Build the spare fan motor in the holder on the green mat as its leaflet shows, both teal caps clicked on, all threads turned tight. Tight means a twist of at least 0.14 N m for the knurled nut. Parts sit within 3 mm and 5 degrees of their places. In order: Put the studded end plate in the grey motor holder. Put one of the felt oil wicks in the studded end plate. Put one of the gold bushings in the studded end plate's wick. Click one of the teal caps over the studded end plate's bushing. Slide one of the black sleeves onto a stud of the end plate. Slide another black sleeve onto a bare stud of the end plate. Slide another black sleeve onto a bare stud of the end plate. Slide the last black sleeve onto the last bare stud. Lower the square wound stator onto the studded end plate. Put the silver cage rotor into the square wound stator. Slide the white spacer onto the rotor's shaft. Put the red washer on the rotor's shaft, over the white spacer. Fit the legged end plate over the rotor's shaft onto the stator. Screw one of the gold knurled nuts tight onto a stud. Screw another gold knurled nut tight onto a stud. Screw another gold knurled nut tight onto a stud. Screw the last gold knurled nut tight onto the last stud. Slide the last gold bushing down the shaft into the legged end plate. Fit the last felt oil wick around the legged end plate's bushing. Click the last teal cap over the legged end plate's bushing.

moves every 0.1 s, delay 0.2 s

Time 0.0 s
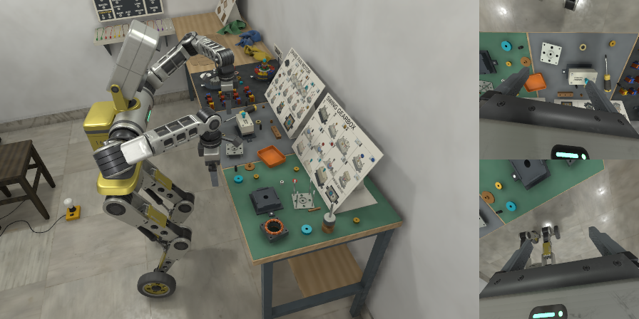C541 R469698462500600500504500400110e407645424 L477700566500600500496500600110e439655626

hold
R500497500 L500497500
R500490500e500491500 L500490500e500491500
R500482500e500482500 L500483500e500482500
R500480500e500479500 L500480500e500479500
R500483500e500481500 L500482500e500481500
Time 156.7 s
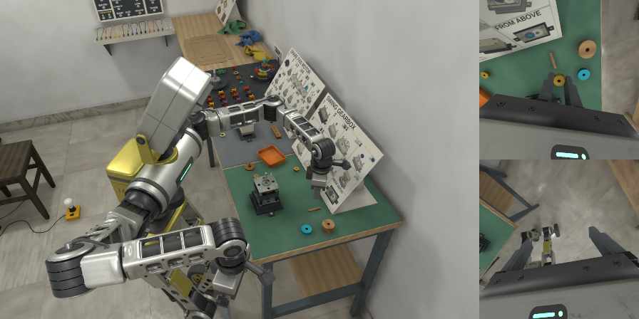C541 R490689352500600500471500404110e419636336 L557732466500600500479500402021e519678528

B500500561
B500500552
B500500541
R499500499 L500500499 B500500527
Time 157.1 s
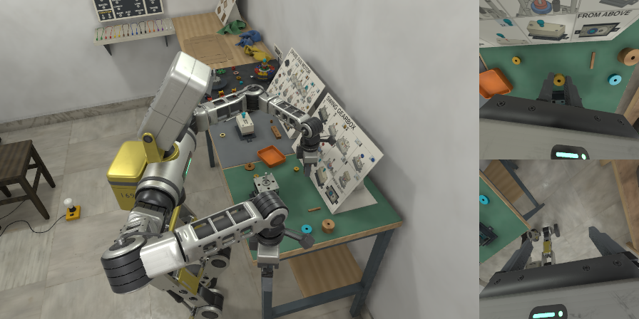C541 R509689369500600500491500400110e444636339 L551732494500600500500500400021e502678547

B500500513
R499500499 L501500498
hold
hold
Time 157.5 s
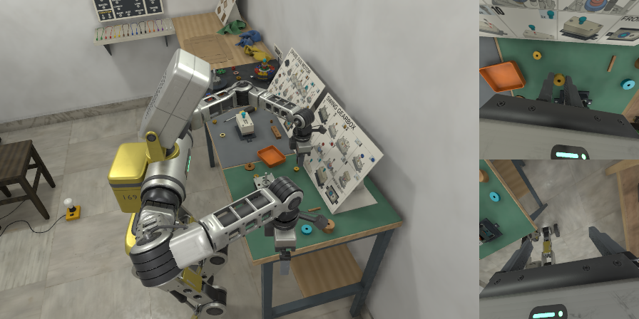C541 R516689377500600500501500400110e454636341 L547732506500600500509500400021e493678554

hold
L492496496500496500500
L483492491500491500500
L472486486500486500500
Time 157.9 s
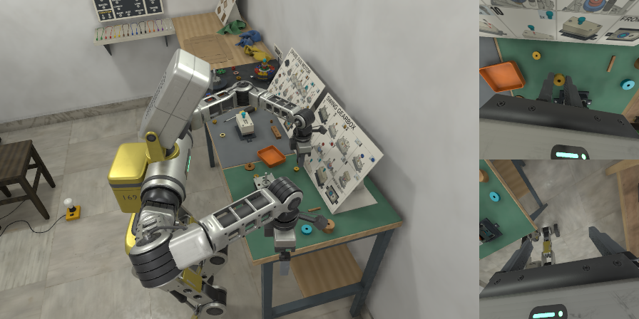C541 R516689377500600500500500400110e454636341 L547732505500600500509500400021e494678553

L463481482500481500500
L458479478500478500500
L457479477500478501500
L461482480499480501500
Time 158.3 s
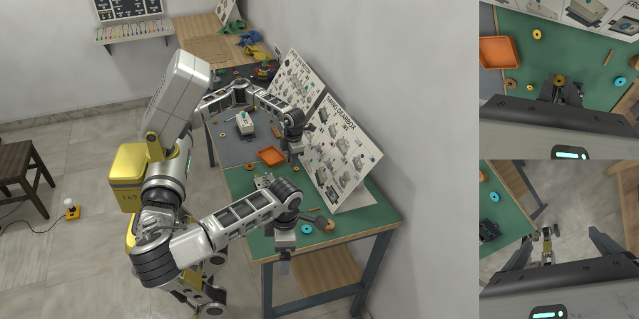C541 R516689377500600500500500400110e454636341 L536726499501600500529500404021e491676556

L468487484499484501500
L481498491500491501500
L494505496500497501500
L500506499
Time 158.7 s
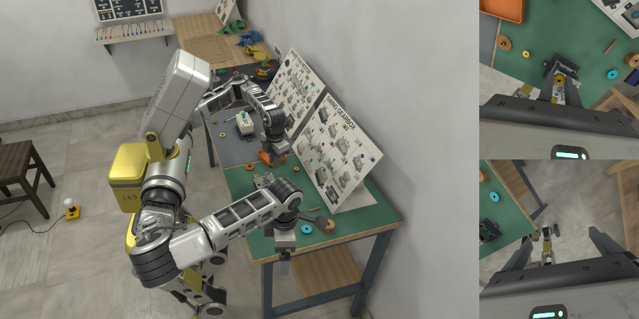C541 R516689377500600500500500400110e454636341 L519719490501600500556500417021e491672556

hold
hold
hold
hold
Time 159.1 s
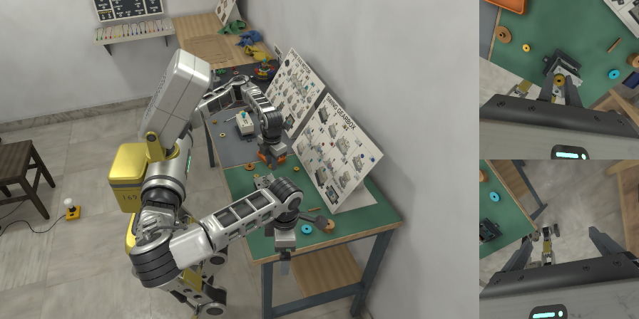C541 R516689377500600500500500400110e454636341 L518720489500600500558500419021e491673556

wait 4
L499506500
L499512500
L500513500
L501510500
L500508500
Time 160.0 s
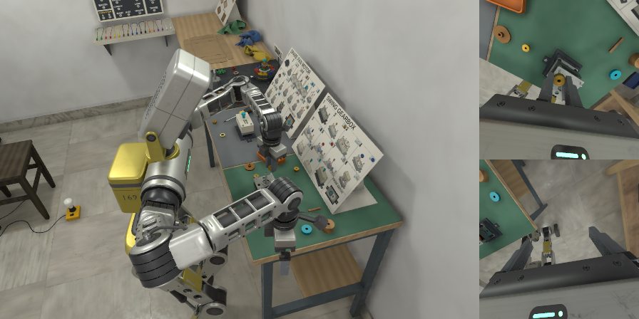C541 R516689377500600500500500400110e454636341 L517722489500600500558500419021e491674556

L500507500
L500507500
L500507500
hold
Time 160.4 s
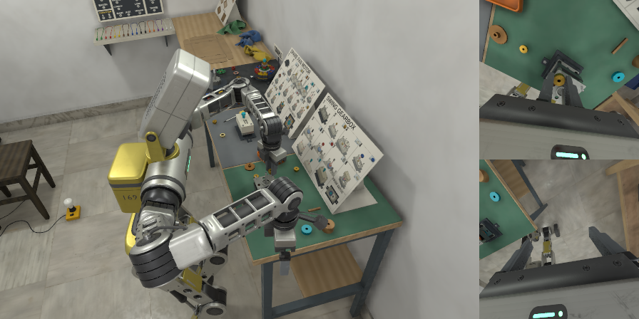C541 R516689377500600500500500400110e454636341 L518727489500600500558500419021e491676556

hold
hold
L500500500500517501500e500497500
L500500500500535501500
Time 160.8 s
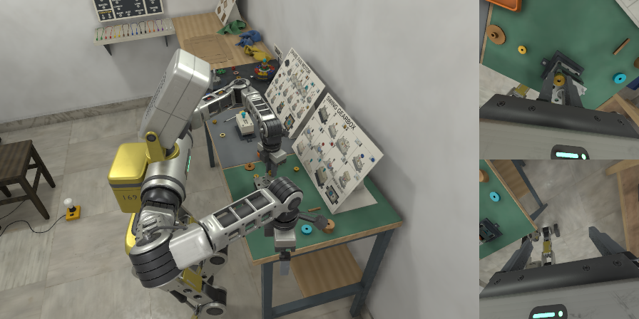C541 R516689377500600500500500400110e454636341 L518729489500600500558500419021e491677556

L500500500500545500500
L500500500500550500500
L500501500500553500500
L500501500500554500500
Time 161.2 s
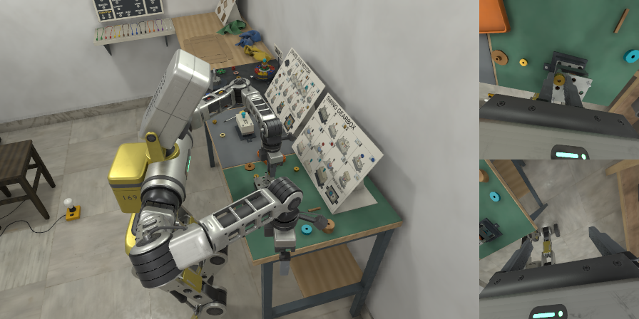C541 R516689377500600500500500400110e454636341 L518729489499600500518500402021e491677556

L500501500500554500500e500499500
L500501500500553500500
L500501500500553500500
L500501500500554500500
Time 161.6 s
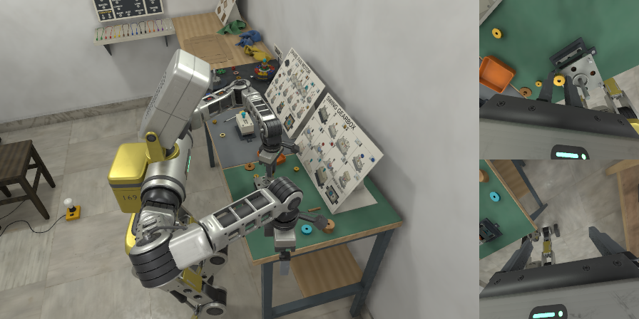C541 R516689377500600500500500400110e454636341 L518729489500600501440500420021e492677556

L500501500500554500500
L500501500500553500500
L500501500500553500500e499497501
L500501500500554500500
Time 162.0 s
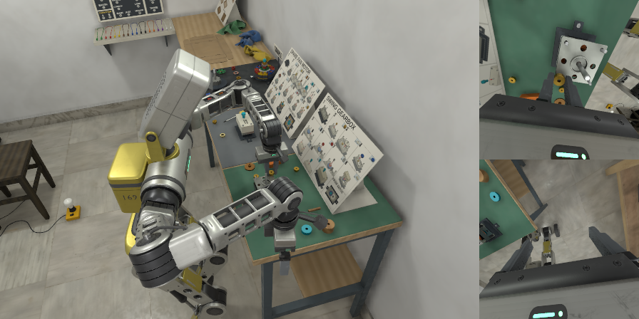C541 R516689377500600500500500400110e454636341 L518729489500600501401500489021e492678556

L500501500500554500500
L500501500500554500500
L500501500500554500500
L500501500500553500500
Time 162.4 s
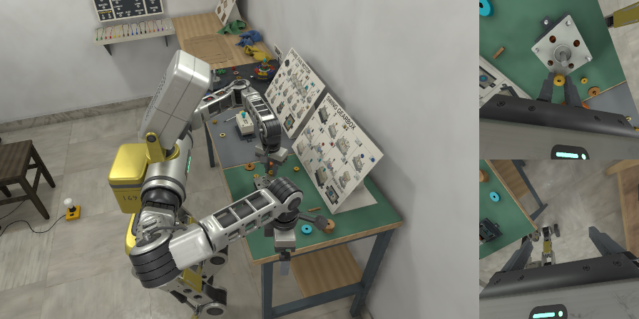C541 R516689377500600500500500400110e454636341 L518729489501600500424500565021e491678556

L500501500500553500500
L500501500500554500500e500500500
L500501500500554500500
L500501500500553500500
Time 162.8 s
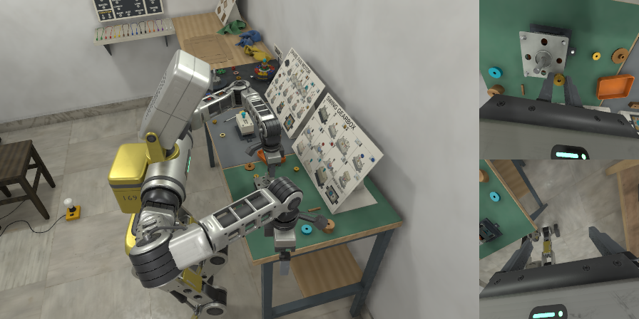C541 R516689377500600500500500400110e454636341 L518729489501600500495500600021e491679556

L500501500500548500500
L500501500500540500500
L500501500500523500500
L500501500500508500500
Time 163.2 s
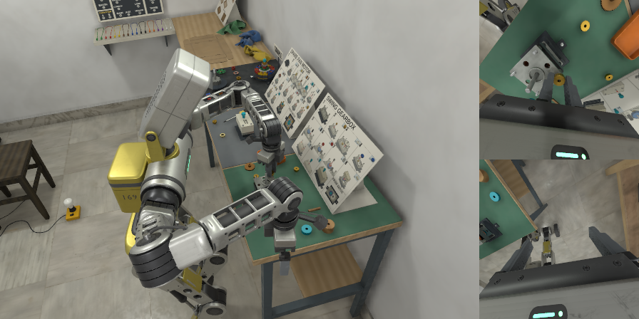C541 R516689377500600500500500400110e454636341 L518729489501600499567500574021e491679557

hold
hold
L500501500500500500510
L500501500500500500508
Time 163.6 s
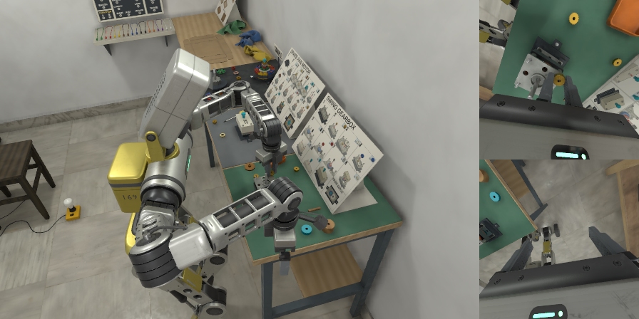C541 R516689377500600500500500400110e454636341 L518729489500600499581500558021e491679557

L500500500500496500500
L500500500500482500500e501496500
L500500500500466500500
L500500500500454500500
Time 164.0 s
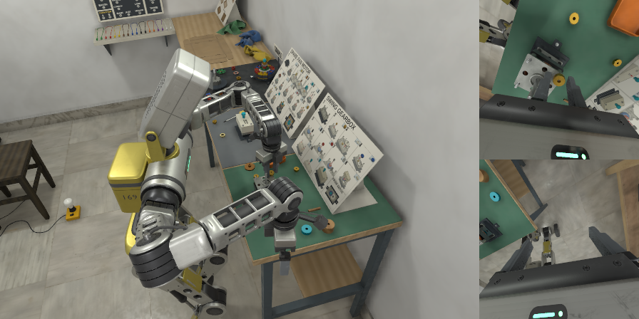C541 R516689377500600500500500400110e454636341 L518729489500600499580500560031e491680557

L500500500500448501500
L500499500500446501500
Re500500501 L500499500500445500500e500497500
L500500500500445500500
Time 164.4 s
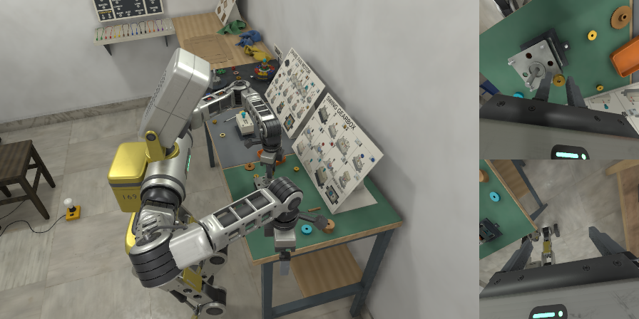C541 R516689377500600500500500400110e454635341 L518729489500600499528501596029e491679556

L500500500500445500500
L500500500500445501500
L500500500500445500500
L500501500500445500500e499496501
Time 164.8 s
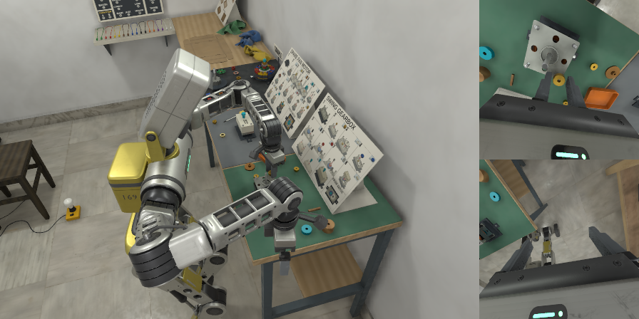C541 R516689377500600500500500400110e454635341 L518729489500600500447501585029e491678556

L499500500500445500500
L500499500500445500500
L500500500500445500500
L500501500500445500500
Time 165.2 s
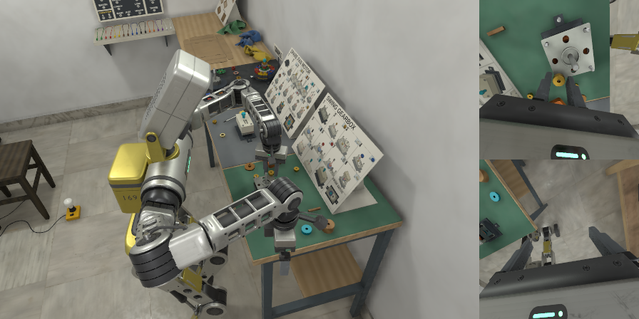C541 R516689377500600500500500400110e454636341 L517729489500600500402500517029e491677556

L500500500500445500500
L500500500500445500500
L500500500500445500500e500497500
L500500500500445500500
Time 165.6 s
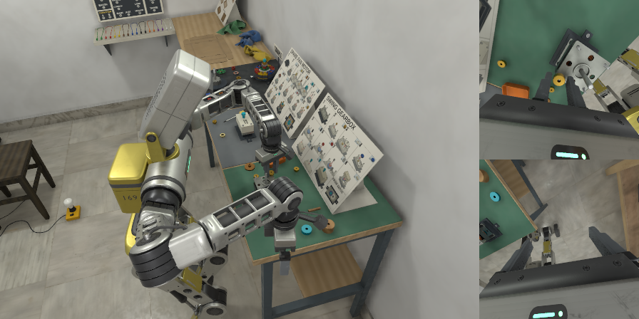C541 R516689377500600500500500400110e454636341 L517729489500600500421500438029e491678556

L500500500500446500500
L500501500500446500500
L500500500500445500500e500495499
L500500500500445500500
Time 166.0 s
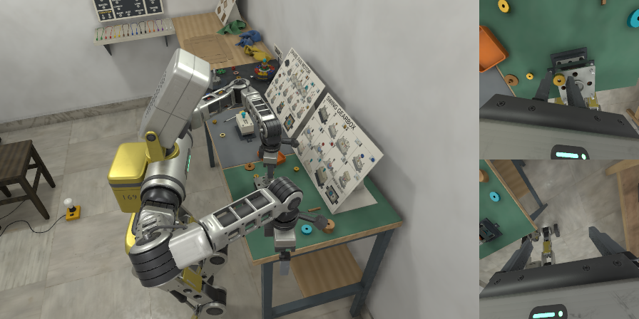C541 R516689377500600500500500400110e454635341 L517729489500600500493500400029e491677556

L500499500500445500500
L500499500500445500500
L500500500500446500500
L500500500500451500500
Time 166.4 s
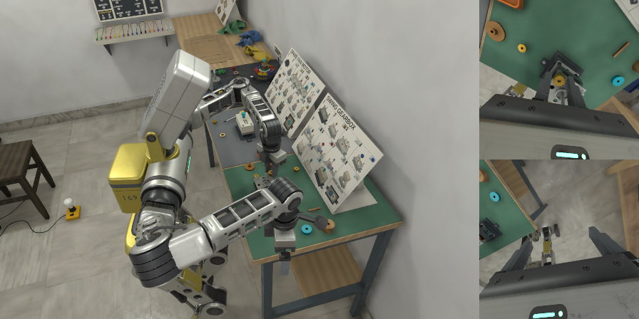C541 R516689377500600500500500400110e454636341 L518729489500600500570500428029e491676556

L500500500500459500500
L500500500500476500500
L500501500500492500500
hold
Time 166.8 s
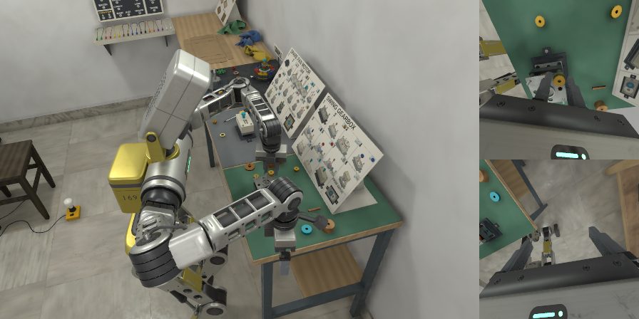C541 R516689377500600500500500400110e454636341 L518729489501600500600499494029e491676556

L500500500
L500500500500500500471
hold
hold
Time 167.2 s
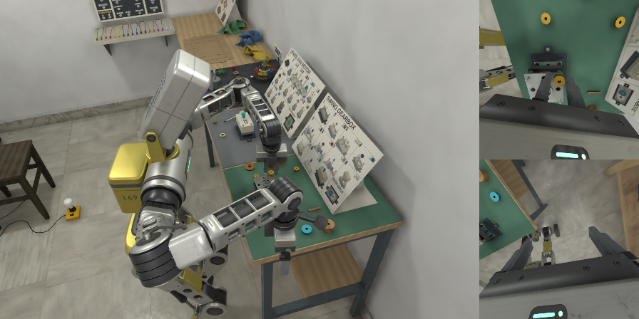C541 R516689377500600500500500400110e454636341 L518729489500600500600500501029e491676556

hold
L500500500500503500500
L500500500500518500500
L500500500500534500500
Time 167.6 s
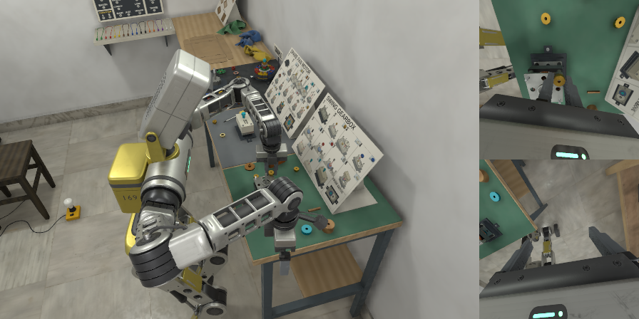C541 R516689377500600500500500400110e454636341 L518729489500600500600500501021e491676556

L500500500500546500500e500499500
L500500500500552500500
L500500500500554500500
L500500500500555500500
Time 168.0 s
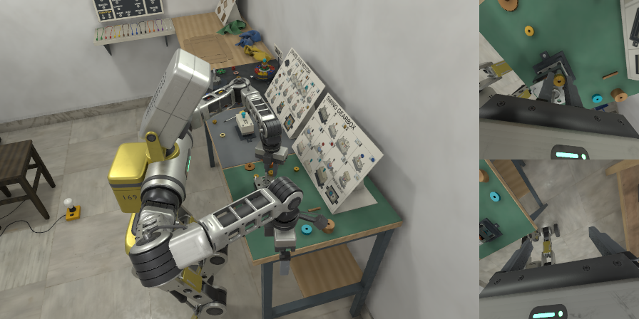C541 R516689377500600500500500400110e454635341 L518729489500600500585500448021e491676556

L500500500500555500500
L499500500500555500500e500497499
L499500500500555500500
L499500500500555500500
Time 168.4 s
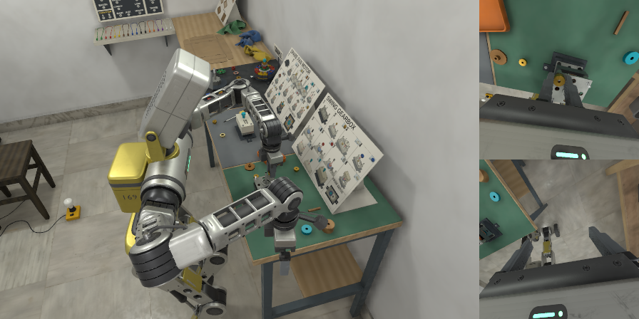C541 R516689377500600500500500400110e454635341 L518729489500600500519500402021e491677556

L500500500500555500500
L500500500500555500500
L500500500500555500500
L500500500500555500500
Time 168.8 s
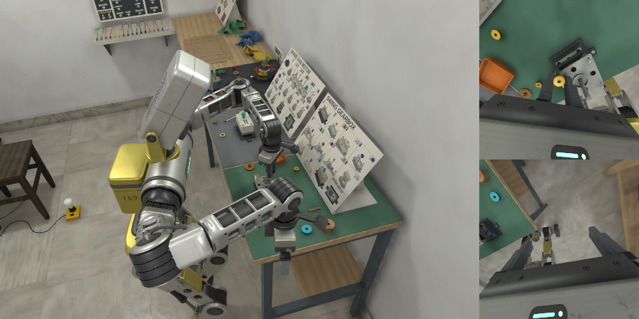C541 R516689377500600500500500400110e454636341 L518729489500600500439500421021e491677556

L500500501500555500500e500499500
L500500501500555500500
L500500501500555500500
L500500501500555500500
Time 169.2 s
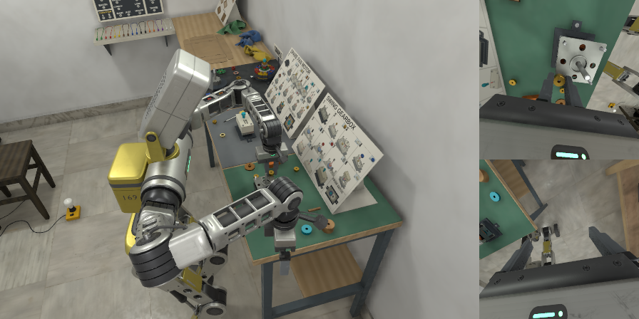C541 R516689377500600500500500400110e454635341 L518729489500600500400500493021e491678556

L500500500500555500500
L500500500500555500500e500499500
L500500500500555500500
L500500500500555500500
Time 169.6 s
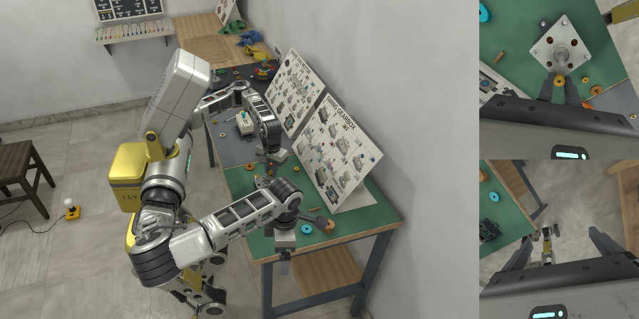C541 R516689377500600500500500400110e454635341 L518729489500600500428500569021e491679556

L500500500500555500500
L500500500500555500500
L500500500500555500500
Re500500501 L500500500500554500500e499498501
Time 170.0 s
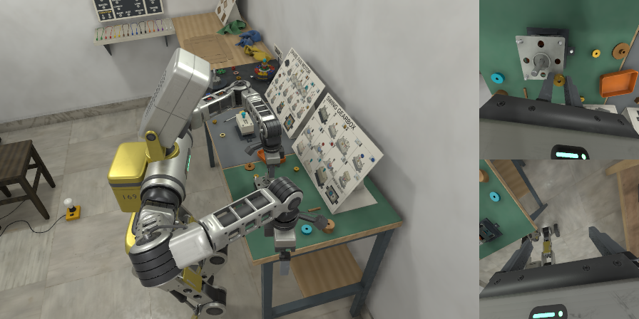C541 R516689377500600500500500400110e454635341 L517729489500600500504500600021e491679556

L500500500500549500500
L500500500500541500500
L500500500500524500500
L500500500500508500500
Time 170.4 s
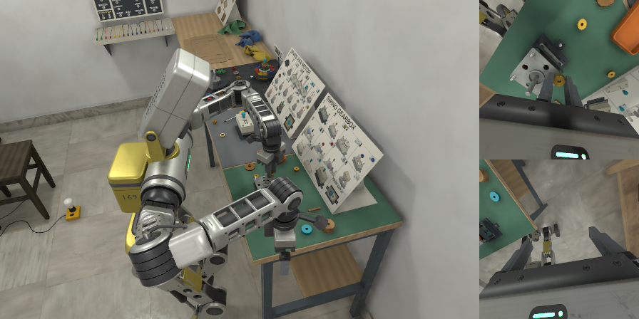C541 R516689377500600500500500400110e454635341 L518729489500600500572500569021e491679556

hold
hold
L500500500500500500510
L500500500500500500508
hold
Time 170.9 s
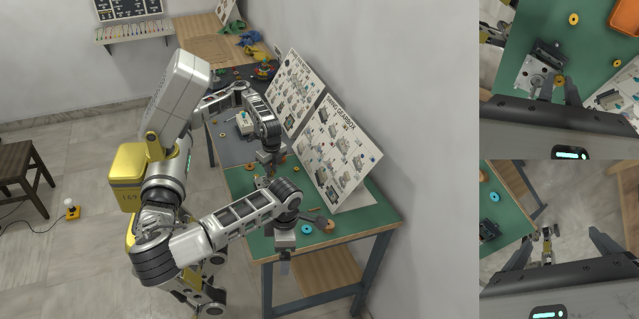C541 R516689377500600500500500400110e454635341 L518729489500600500581500558021e491679556

hold
L500500500500490500500
L500500500500474500500
L500500500500460500500
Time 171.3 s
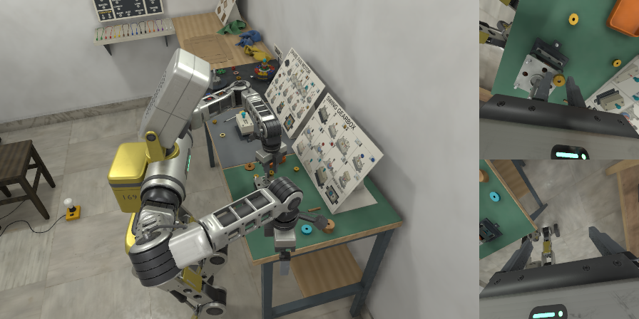C541 R516689377500600500500500400110e454635341 L518729489500600500581500558029e491679556

L500500500500450500500
Re500500501 L500500500500446500500e500497500
L500500500500445500500
L500500500500445500500
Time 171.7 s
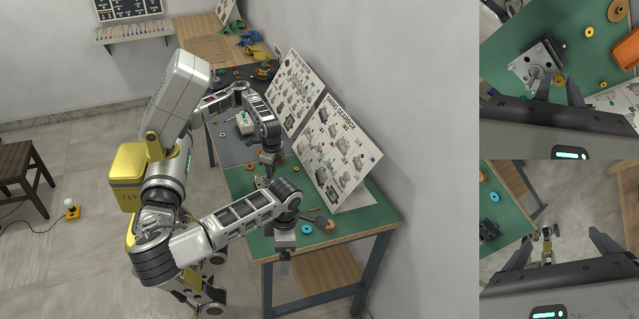C541 R516689377500600500500500400110e454635341 L517729489500600500538500593029e491679556

L500500500500445500500
L500500500500445500500
L500500500500445500500e499498502
L500500500500445500500
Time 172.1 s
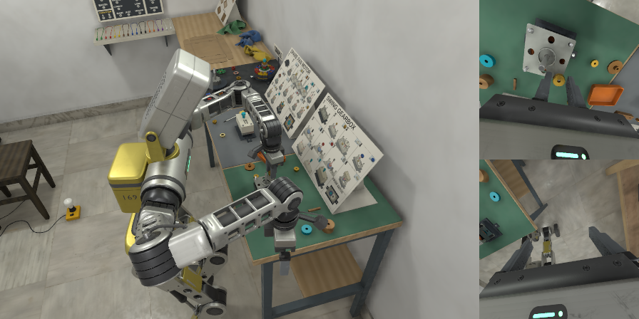C541 R516689377500600500500500400110e453635341 L518729489500600500456500590029e491679556

L500500500500445500500
L500501500500446500500
L500500500500446499500e499496501
L500500500500445499500
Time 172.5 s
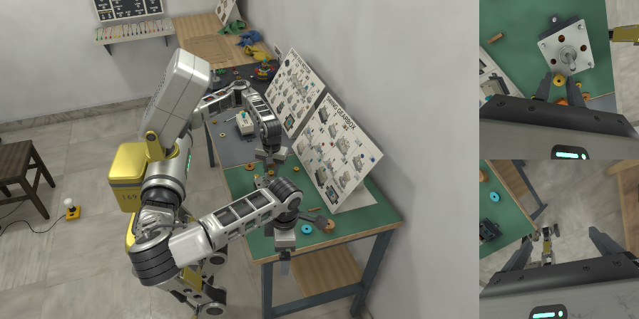C541 R516689377500600500500500400110e453635341 L518729489500600500404500527029e491678556

L500499500500445500500
L500500500500445500500
L500500500500445500500
L500500499500445500500
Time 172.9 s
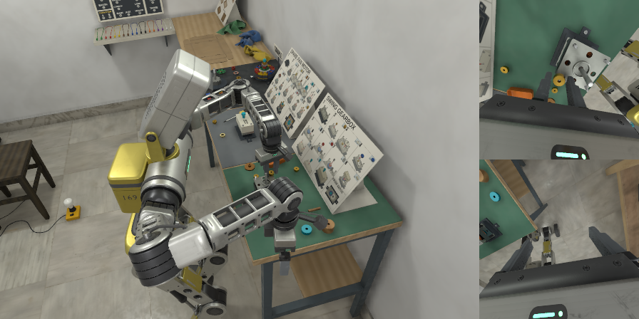C541 R516689377500600500500500400110e453635341 L518729489500600500415500447029e491677556

L500500500500445500500e500497500
Re501502498 L500500500500445500500
L500500500500445500500
L500500500500445500500
